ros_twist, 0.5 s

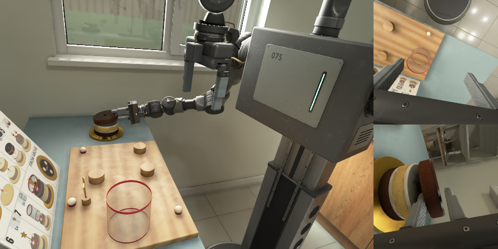R 394 -721 106, 94 -30 -17, 16 -5 99, 33. L 383 -53 449, 0 0 -100, 0 100 0, 110. Base. Camera 695 352 615, -52 -74 -43, -84 52 12

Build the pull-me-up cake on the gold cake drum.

right_twist: {linear: {x: -0.031, y: 0.009, z: -0.008}, angular: {x: 0.00, y: 0.00, z: 0.00}}
right_gripper: {position: 0.033}
left_twist: {linear: {x: 0.000, y: 0.000, z: 0.000}, angular: {x: 0.00, y: 0.00, z: 0.00}}
left_gripper: {position: 0.110}
cmd_vel: {linear: {x: 0.000, y: 0.000}, angular: {z: 0.000}}
